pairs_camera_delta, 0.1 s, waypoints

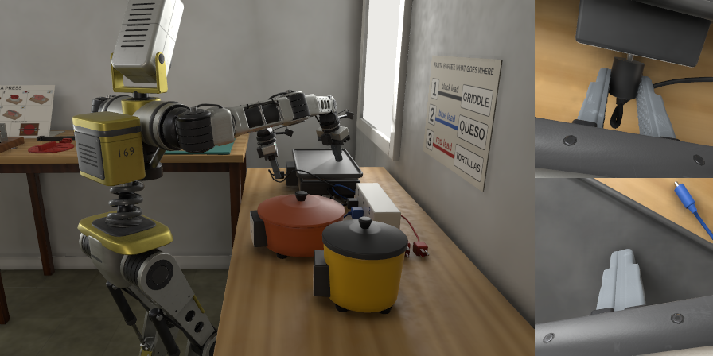R 257 -73 1584, 29 82 49, 64 21 -74, 0. L 37 -16 1601, 29 92 28, -1 29 -96, 26. Base. Camera 504, -1 -96 -29

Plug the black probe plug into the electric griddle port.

R: position x=+0 y=+13 z=+4 rotation rx=-0.7 ry=-0.5 rz=+0.9 | L: position x=+7 y=+2 z=+0 rotation rx=+0.0 ry=+0.5 rz=-1.5 grip=-26 | base forward=+0 left=+0 turn_left=+0.0
